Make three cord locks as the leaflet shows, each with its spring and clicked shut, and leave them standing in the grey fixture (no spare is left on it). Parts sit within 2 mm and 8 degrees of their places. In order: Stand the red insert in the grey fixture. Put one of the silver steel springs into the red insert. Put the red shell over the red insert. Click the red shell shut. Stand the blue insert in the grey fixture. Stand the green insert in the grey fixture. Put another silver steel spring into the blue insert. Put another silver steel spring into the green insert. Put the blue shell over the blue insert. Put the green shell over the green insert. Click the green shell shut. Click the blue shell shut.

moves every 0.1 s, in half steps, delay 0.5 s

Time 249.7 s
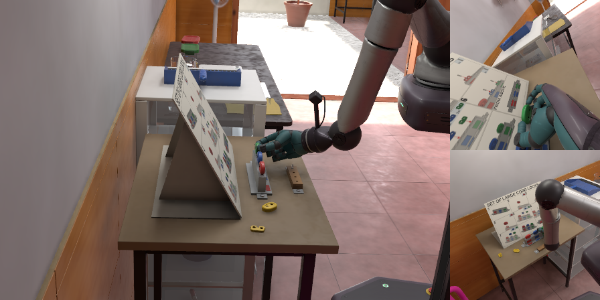C522 R526635591406532489497524597024t517520607i517573607m506544567r490542560l478541554e594531552

hold
Rl500499501
R501498501
Rl501499501
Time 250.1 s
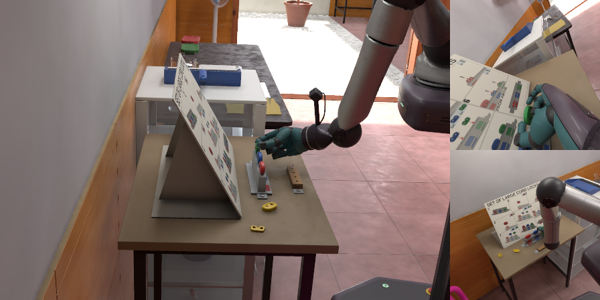C522 R526632591406532489497524597024t517520607i517573607m506543573r490540564l478541557e595528553

hold
R501496501501500499500t500506500i500495501l501499501
R503486503506498494500
R504476501511496489500i500495500
R506474503517492480500i500496500
R507476501523490474500t500501500
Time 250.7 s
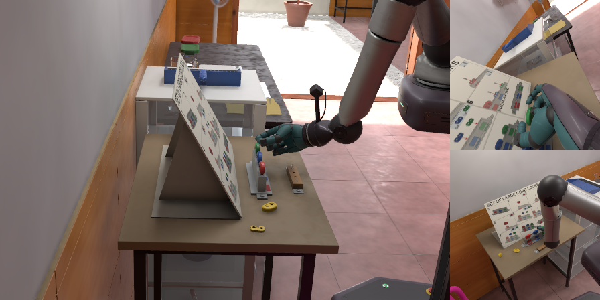C522 R526631591406532489497524597024t517520607i517573607m506543574r490540566l478540559e596527553

R506482503527490467500t500502500i500498500
R506486503528488466500
R506490503530488465500t501501499i501497499m500500499r500500499l500500499
R506492503530486465500t501502500i500499500m499500500r500500499l500501500
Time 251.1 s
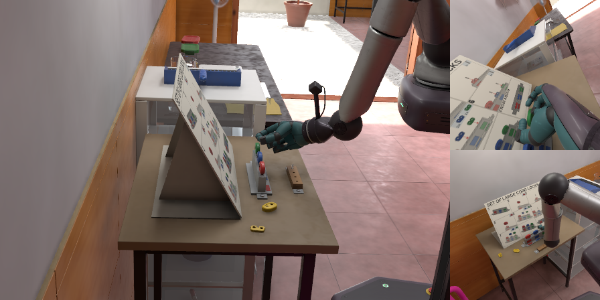C522 R527629591408537489496519598015t517525607i517567608m506543574r490540566l479539560e598523555

R507494501531486463500t500501499i500498499l500501500
R506494503531484463500t500501500i500501500m500500501r500500501l500500501
R506496503530484465500i500501500
R504498501530482465500
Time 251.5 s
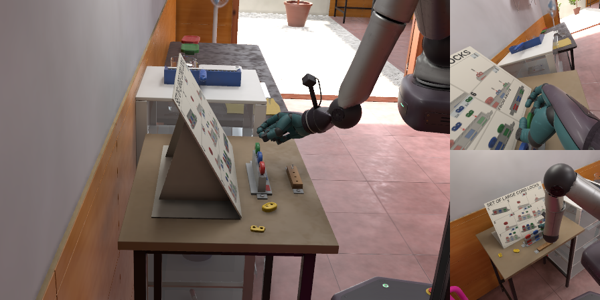C522 R528627591417555491492505600012t517527607i518565608m506543574r490540566l479539559e600517558

R504498501530482465500
R503500500530480465500e501488513
R503500503528480466500
R501500501530478467500
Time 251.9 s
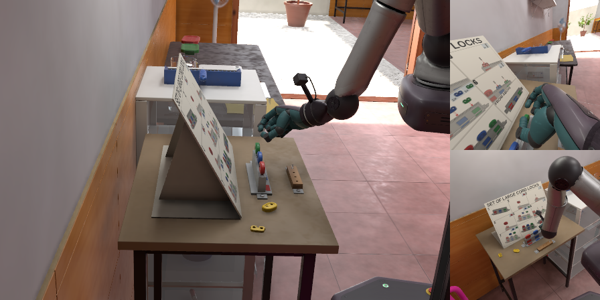C522 R529627591431572495483490598010t517529606i518565608m506543574r490540566l479539560e601512561

R501500501530478467500
R501500501530476467500
R501502501528474469500
R501502501528474469500
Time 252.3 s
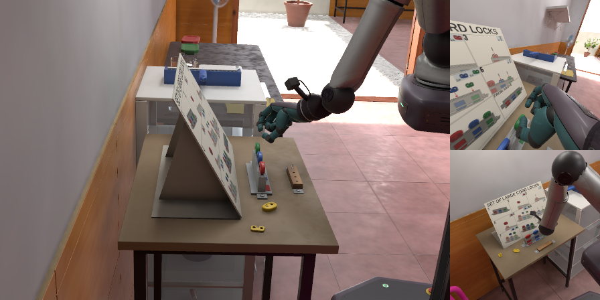C522 R530627592446584502470479593010t517529606i518565608m506543575r490540566l479539560e601510564

R500502500528472472500
R499502501528472472500
R499502501527470473500
R499502501527468473500
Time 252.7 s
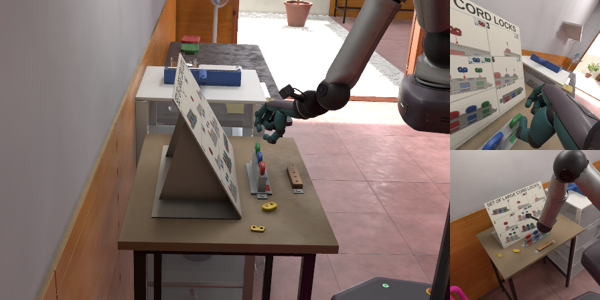C522 R530628592462592510453471584010t517529606i518565608m506543575r490540566l479539560e600509566

R497502500527468473500
R499502499525466474500
R497502500525466474500
R497504500524466476500
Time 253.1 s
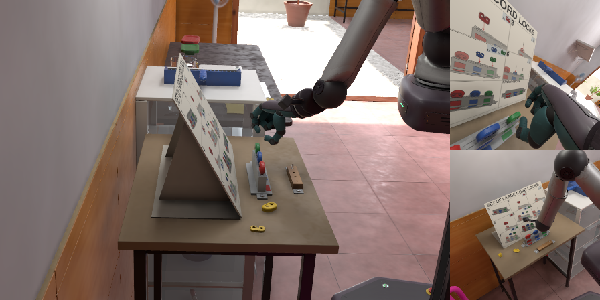C522 R531629592475595520436468570010t517529606i518565608m506543575r490540566l479539560e599509568

R497504500524466476500e500502497
R496504499524464476500
R496502499524464476500
R496502499524464476500
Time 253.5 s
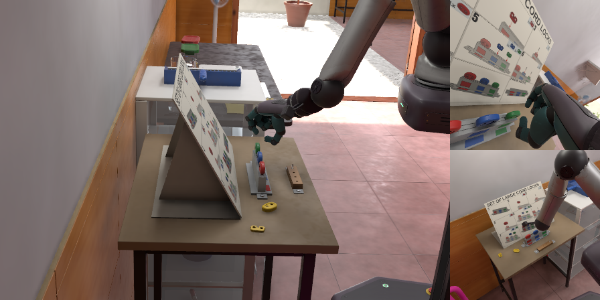C522 R530629593484594531420470552010t517529606i518565608m506543575r490540566l479539560e598508569

R494504500524464476500
R494504500524464479500
R496506499523466480500
R497504500520472483500
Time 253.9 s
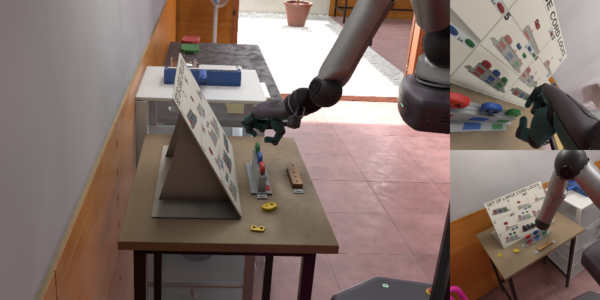C522 R530630593490591541408476531010t517529606i518565608m506543575r490540566l479539560e598509569

R497504500514478486500
R499504501510484490500
R500504503506490494500
R501502501504494496500
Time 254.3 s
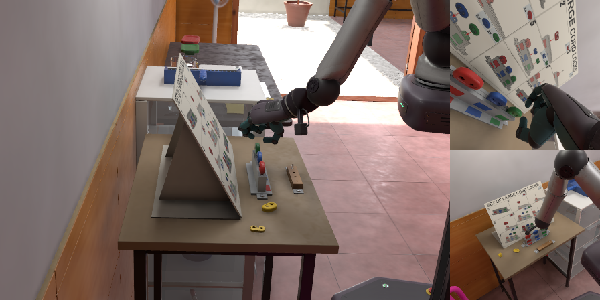C522 R528631593492585551401486509010t517529606i518565608m506543575r490540566l479539560e597509569

hold
R503500500
hold
R501500501
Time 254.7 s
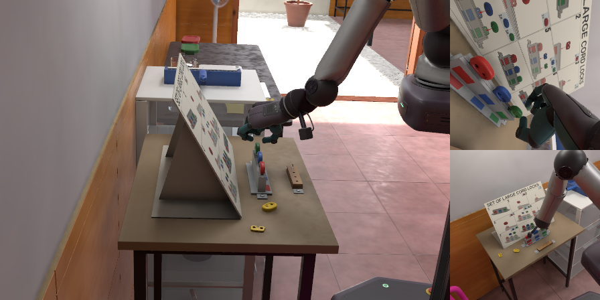C522 R528632593492582557400492497010t517529606i518565608m506543575r490540566l479539560e597509569

hold
hold
R501502501
R501508501
R501514501
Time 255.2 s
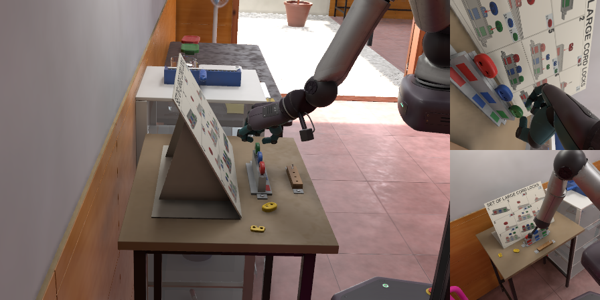C522 R528632593492582557400493496010t517529606i518565608m506543575r490540566l479539560e597510569

R501520501
R503518500499500501500
R504514501
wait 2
R501500501
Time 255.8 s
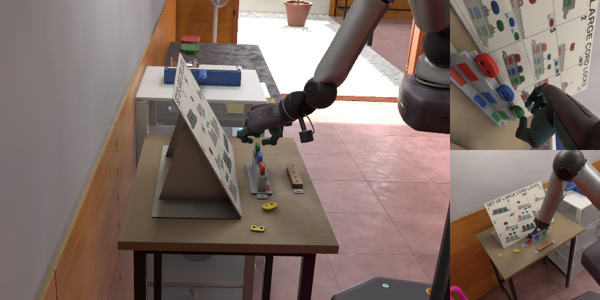C522 R528633593492582557400494496010t517529606i518565608m506543575r490540566l479539560e595511568

hold
hold
hold
Rt500505500i500495500
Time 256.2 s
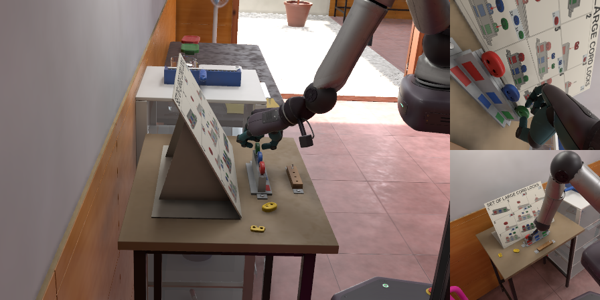C522 R528636593492582557400493496010t517529606i518565608m506543575r490540566l479539560e595512568

hold
Ri500495500
Ri501495500
Rt500501500i501495500
Rt500502500i501495500
Rt500500499i500498499r500500499
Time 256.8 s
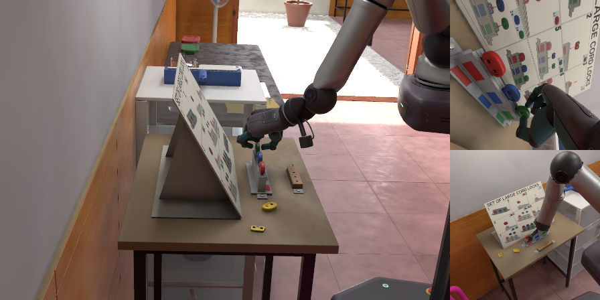C522 R528636593492582557400493496005t517532606i518562608m506543575r490540566l479539560e595513568

Rt501505497i501495497m500500497r500500497l500500498
Rt501509495i501492494l501500497
Rt502510495i502491494m500500497r500500497
R501500501t501512495i502489494m500500497r500500497l501501497
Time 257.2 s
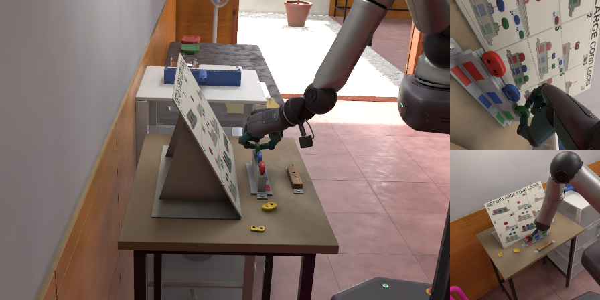C522 R528636593492582557400493496001t517534607i519557608m506543575r490540566l479539560e595513568

Rm500500497r500500497
R501502501t501511494m500500497r500500497l500500498
R501504501m500500497r500500497l500500498
hold
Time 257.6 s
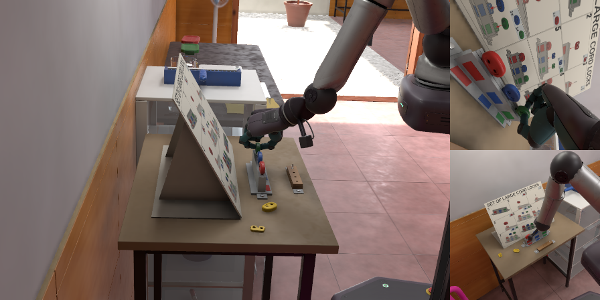C522 R528636593492582557400493496000t518535606i519556608m506543572r490540563l479539557e595513568

R503504503i502488493m500500497r500501497l500501498
R503504503
Rm500500497l500501498
Rt501511495m500501498r499501499
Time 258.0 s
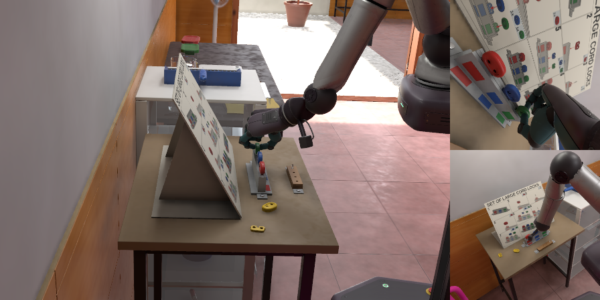C522 R528636593492582557400493496000t517535606i519556608m506544568r490540560l479540554e594513568

R506502500
R506500500
R506496500t501511495i494488491m500501499r500502499
R506494500
